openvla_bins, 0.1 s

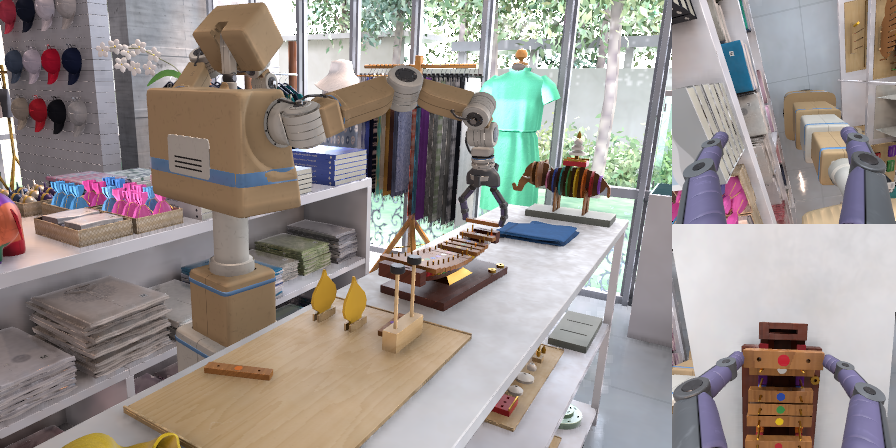R 405 -15 1508, 10 93 36, 76 16 -63, 88, tips 0 -53 146, 0 52 147. L -241 -243 1888, -1 97 25, 73 18 -66, 126, tips 0 75 146, 0 -74 147. Base. Camera 498, 1 -97 -25

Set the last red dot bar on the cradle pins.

128 129 129 128 128 128 149 128 128 128 128 128 128 128 128 128 128 128 128 255 128 128 128 128 128 128 128 128 128
